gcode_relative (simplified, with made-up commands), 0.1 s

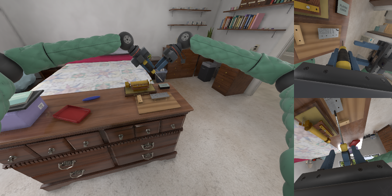R 764 -142 254, 0 71 -71, -100 -1 0, 52. L 761 -94 246, 1 -67 -74, 0 -74 67, 29. Base. Head -6 35. Camera 143 -9 461, 81 -8 -58, -10 -100 0

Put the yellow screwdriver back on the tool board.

T1 G91 G1 X-0.3 Y6.6 Z-6.2
T2 G91 G1 X0.3 Y0.0 Z0.1 A0.0 B0.0 C0.0 S0.0
